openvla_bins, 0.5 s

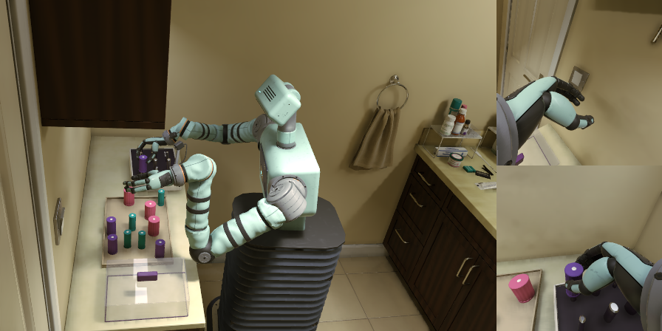R -411 -25 1864, -41 90 -13, -90 -37 22, 26, tips 13 18 104, 18 57 105, 3 56 105. L -330 45 1342, -96 5 29, 24 -40 88, 31, tips 13 -17 104, 18 -61 105, 4 -61 105. Base. Camera 2013, 14 -83 -53

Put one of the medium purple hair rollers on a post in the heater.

125 147 140 128 128 128 35 128 128 128 128 128 128 128 128 128 128 128 128 128 128 128 99 128 128 128 128 128 128 128 128 128 128 128 128
